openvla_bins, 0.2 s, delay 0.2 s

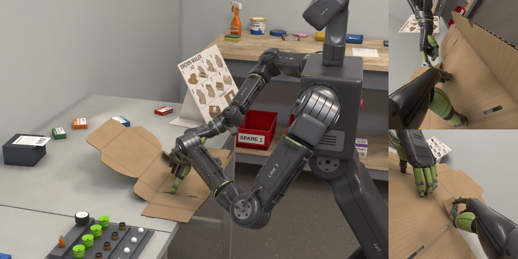R -27 100 2026, -40 89 23, -88 -30 -37, 0, tips 33 78 94, 30 111 121, 5 40 64, -10 38 59, -22 37 54. L -57 175 1862, -37 83 41, -17 37 -91, 96, tips 15 12 122, 21 -108 123, 4 -106 125, -12 -107 122, -28 -105 102. Base. Camera 1704, 1 -93 -36

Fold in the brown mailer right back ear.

132 113 131 128 125 127 0 128 128 128 127 127 128 128 128 128 128 128 128 128 128 128 128 128 128 128 128 128 238 128 128 128 128 128 128 128 127 128 128 128 128 128 128 128 128 128 128
